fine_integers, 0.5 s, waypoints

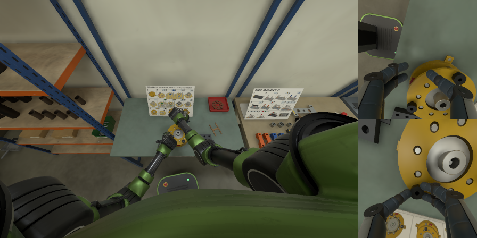R 550 -134 907, 0 2 -100, -23 97 2, 16, tips 0 -20 143, 12 14 146, -12 14 145. L 405 8 919, 0 0 -100, 100 8 0, 34, tips 0 26 145, 12 -25 147, -12 -26 146. Base. Head -11 60. Camera 98 -13 1828, 49 -9 -87, -19 -98 0
55049,-13438,90728,-3675,31157,263,1645,0,-1961,14314,1152,1360,14560,-1151,1429,14537,40493,846,91879,-21357,-23034,-77,3422,0,2598,14511,1151,-2508,14688,-1152,-2560,14630,0,0,0,-1862,10496

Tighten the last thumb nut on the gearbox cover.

55170,-13536,90827,17035,26391,-13,144,0,993,12734,1151,-1188,13279,-1152,-1115,13255,40547,861,91866,-21353,-23030,-66,3408,0,2618,14517,1152,-2520,14683,-1152,-2496,14635,3,19,3,-1858,10496
